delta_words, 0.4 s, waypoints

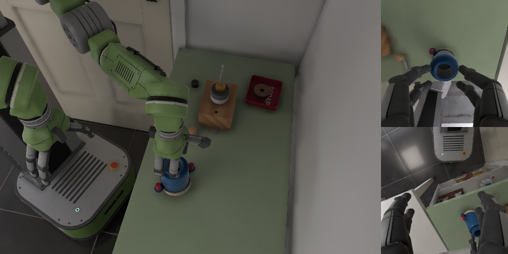R -303 682 364, 0 100 0, 53 0 85, 126, tips 18 -74 147, 18 74 147, -18 74 147, -18 -74 147. L -47 750 379, 0 100 0, -26 0 -97, 52, tips 19 34 146, 18 -34 146, -18 -34 146, -18 34 147. Base. Camera 918, 0 84 54, 100 0 0

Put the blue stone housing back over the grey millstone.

R right 0 tipaway 0 L down 22 away 2 tipaway 0 open 1t500499500i500501500m500501500r500499500 B500500500
